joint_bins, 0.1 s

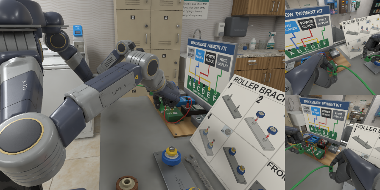R joints 66 66 -79 107 74 -61 38, 492 -152 161, -7 50 -87, 99 14 0, 5, tips 7 32 124, 16 59 125, 6 45 63, -10 43 56, -22 42 51. L joints 21 38 -42 107 34 -86 43, 498 16 162, -5 -50 -87, -99 11 0, 6, tips 13 -32 124, 15 -61 126, 7 -45 63, -10 -43 56, -22 -42 51. Torso joints 565. Base. Camera 305 -746 426, 18 92 -35, 98 -19 0

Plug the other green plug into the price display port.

131 128 129 126 132 127 123 0 128 128 128 128 128 128 128 128 128 128 128 128 128 128 128 122 136 131 124 127 127 136 0 128 128 128 128 128 128 128 128 128 128 128 128 128 128 128 128 128 128 128
